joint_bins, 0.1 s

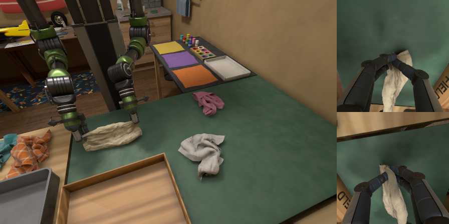R joints -12 -7 98 -12 -52 -161, 478 -156 66, 0 0 -100, -100 5 0, 0, tips 0 -10 144, 12 2 146, -12 4 146. L joints -26 -5 96 -23 -57 -144, 467 73 68, 0 0 -100, 100 7 0, 0, tips 0 6 144, 12 -1 145, -12 -7 147. Torso joints 737. Base. Camera 986 84 600, -69 21 -70, 32 95 -4

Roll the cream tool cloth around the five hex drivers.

128 128 127 128 129 128 0 128 128 128 128 128 128 128 128 128 128 128 127 128 129 128 0 128 128 128 128 128 128 128 128 128 128 128 128 128
